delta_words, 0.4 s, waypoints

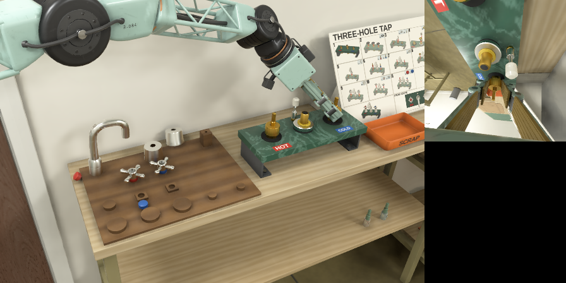R 334 608 1032, 67 73 11, -16 0 99, 37. Camera 720, 0 57 82, 100 -1 0

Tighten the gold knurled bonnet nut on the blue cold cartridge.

R down 1 tipaway 0 open 15
